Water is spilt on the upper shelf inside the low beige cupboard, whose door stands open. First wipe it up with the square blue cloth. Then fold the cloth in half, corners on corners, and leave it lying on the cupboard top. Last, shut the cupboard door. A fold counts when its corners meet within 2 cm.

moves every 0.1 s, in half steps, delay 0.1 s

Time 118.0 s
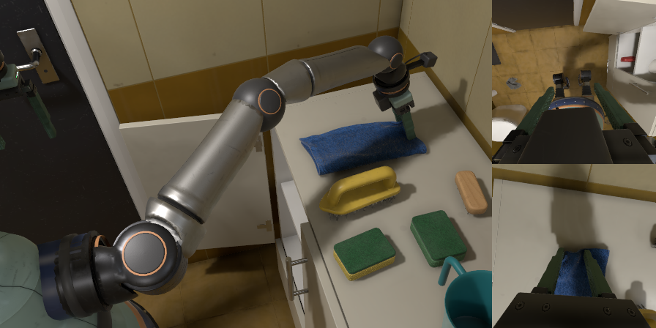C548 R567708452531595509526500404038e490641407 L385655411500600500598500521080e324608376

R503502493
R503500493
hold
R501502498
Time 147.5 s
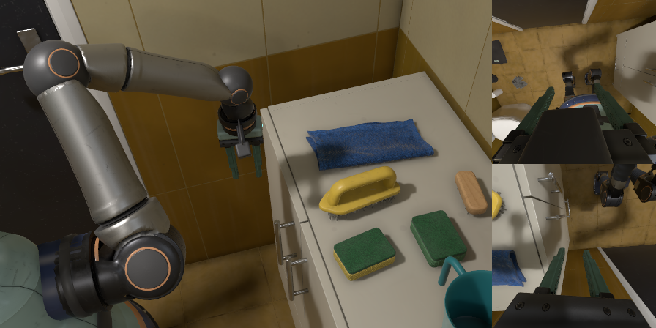C548 R479697420501600501400501496040e422606391 L361655403500600499598500521080e302609367

R470428505499500502531e493466441
R478446502e506470453
R486466503e509478467
R495486502e509488484
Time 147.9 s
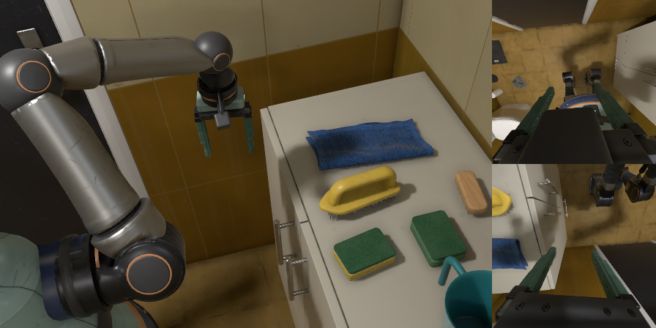C548 R473683421500600501400500496072e418600380 L361655403500600499598500521080e302610367

Re503496497
R500500500
hold
hold
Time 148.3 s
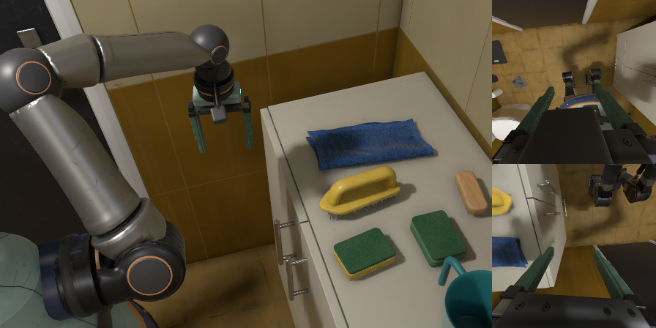C548 R472680421500600500400500496080e419598378 L361655403500600500598500521080e302609367

hold
hold
hold
hold
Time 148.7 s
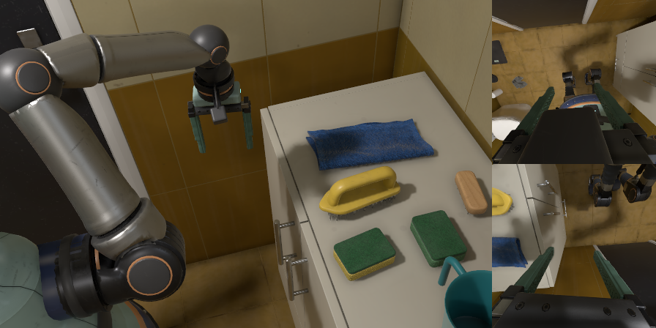C548 R472680421500600501400500496080e419598378 L361655403500600500598500521080e302609367

hold
hold
hold
hold
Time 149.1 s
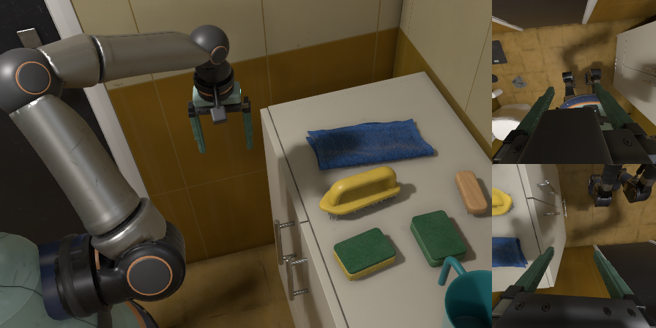C548 R472680421500600501400500496080e419598378 L361655403500600500598500521080e302609367

done
